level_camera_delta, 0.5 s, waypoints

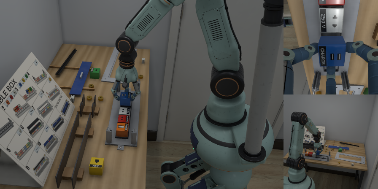R -26 732 975, 0 100 0, -85 0 53, 41, tips 0 -29 146, 28 17 146, -20 12 145. Base. Camera 1620, 3 59 80, 100 -6 0

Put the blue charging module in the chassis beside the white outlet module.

R501517500499501501485t501524489i473475482m515491493 B500500500
